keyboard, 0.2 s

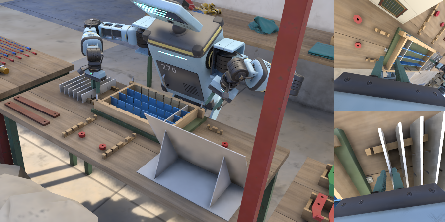R -336 934 1757, 0 100 0, -82 0 58, 18. L 231 751 1335, -35 90 25, -83 -43 35, 30. Base. Camera 960, 3 51 86, 100 -5 0

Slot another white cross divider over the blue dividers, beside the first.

-
